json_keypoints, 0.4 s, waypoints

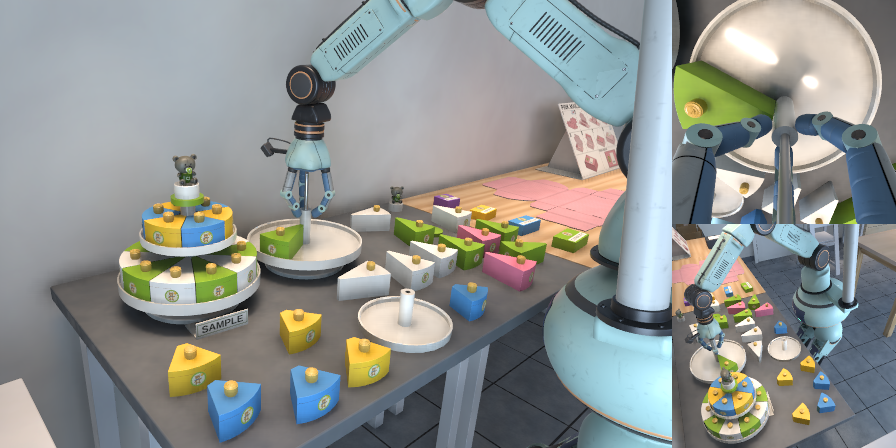R 539 177 120, 1 1 -100, -1 -100 -1, 25, tips 0 -21 146, 18 10 146, -17 10 146. Base. Camera -232 819 455, 68 -65 -34, -67 -74 5
{"arm": {"points": [537.7, 176.0, 240.0, 538.8, 199.4, 120.2, 538.5, 154.2, 119.9], "thumb": [0.0, -21.0, 145.8], "index": [18.2, 10.0, 145.8], "middle": [-17.5, 9.8, 145.8]}, "base": [0.0, 0.0, 0.000]}

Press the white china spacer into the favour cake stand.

{"arm": {"points": [538.8, 176.7, 254.0, 538.8, 204.6, 134.1, 538.4, 149.0, 134.0], "thumb": [0.0, -25.5, 146.9], "index": [22.6, 13.3, 146.0], "middle": [-22.5, 12.7, 146.9]}, "base": [-0.1, 0.2, 0.000]}
